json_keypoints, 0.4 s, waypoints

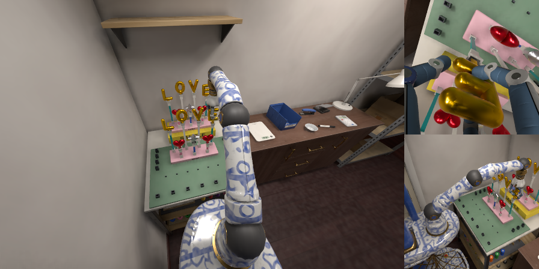R 647 -98 305, -3 -1 -100, 2 100 -1, 24, tips 0 -39 147, 10 3 141, -10 3 141. Base. Head -14 45. Camera 20 131 813, 68 -17 -71, -24 -97 0
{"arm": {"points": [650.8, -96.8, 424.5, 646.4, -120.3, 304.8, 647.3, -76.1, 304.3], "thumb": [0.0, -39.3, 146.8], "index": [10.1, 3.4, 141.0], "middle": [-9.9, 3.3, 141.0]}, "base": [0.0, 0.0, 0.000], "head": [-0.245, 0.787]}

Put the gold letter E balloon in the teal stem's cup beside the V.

{"arm": {"points": [645.0, -92.9, 405.7, 644.5, -109.8, 286.0, 644.6, -80.7, 285.5], "thumb": [0.0, -38.6, 147.2], "index": [1.5, 2.2, 137.0], "middle": [-0.8, 1.8, 136.1]}, "base": [0.0, -0.1, 0.000]}
